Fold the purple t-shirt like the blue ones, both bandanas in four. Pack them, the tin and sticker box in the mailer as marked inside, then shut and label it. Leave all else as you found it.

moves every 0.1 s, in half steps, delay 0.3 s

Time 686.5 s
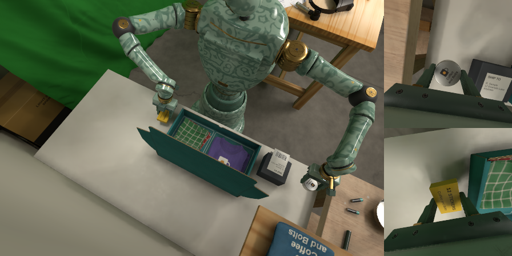C567 R469755373490598482593503463054e431673433 L632746285493598480412504547059e670684360

R496482499500502500500 L431496531
R497486500500504497500 L426496531e484498479
R496488502 L420498534e478496474
R494490500500502500500 L417496534
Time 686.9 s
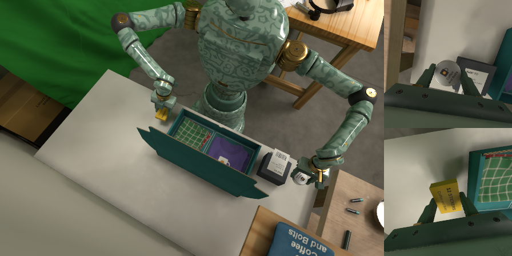C567 R468750373490598482593503462054e431670435 L619742291493598480412503546059e669683359

R496490499500504500500 L419498533
R497492500 L420498532
R497494500500502500500 L423498532
R497496500 L423498532
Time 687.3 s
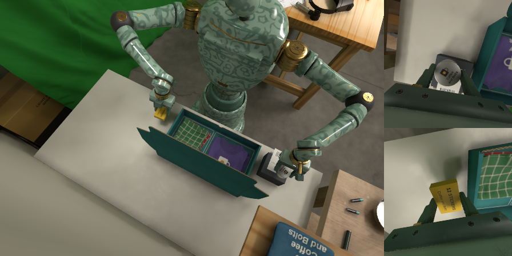C567 R467747373490598482591502459054e430668437 L599742299493598480411503546059e663683352

R497496500500502500500 L423500529
R497496500 L424500527
L424498527
R500496500 L421498527e441494466
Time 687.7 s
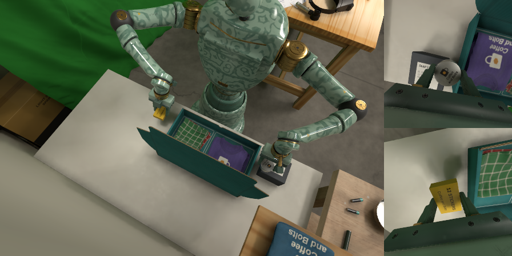C567 R466746373490598483591502458054e430668437 L582742306493598480411503546059e654684344

R499496499499502499500 L423500526e434492468
R499496499 L421500524
R499498501 L420500523
R499496501 L421500522
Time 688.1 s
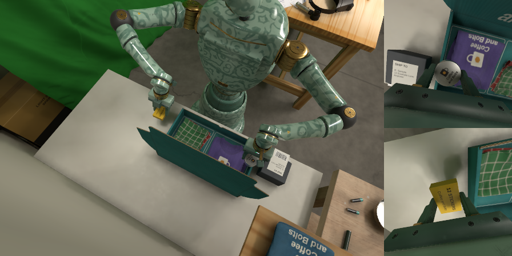C567 R466746373490598482591502458054e430667437 L567742311493598480412503546059e644684338

R497496500500502500500 L423500520
L424502519
R499498499 L424502516
R499498499500502500500 L424500516
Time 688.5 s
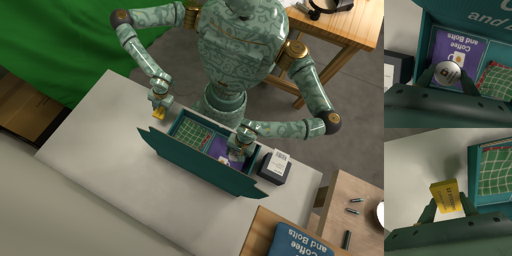C567 R466745373490598482590501457054e430667438 L549742316494598480411504546059e628683332

R499496499 L424500513
R499496499 L420504509
R497496497499502499500 L414510506
R496498499499504499500 L411514501
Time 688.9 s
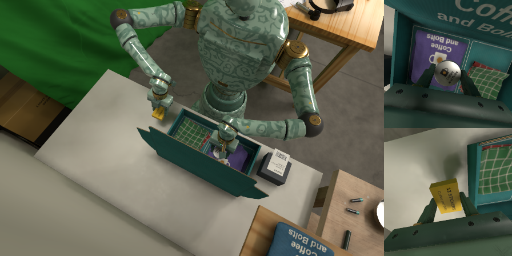C567 R465745372490598483590501455054e430667437 L532743320494598480412504546059e611683329

R497498500 L414518495
R499498499500502500500 L428524489
R499496499500504500500 L447532489
R499496499 L467546488
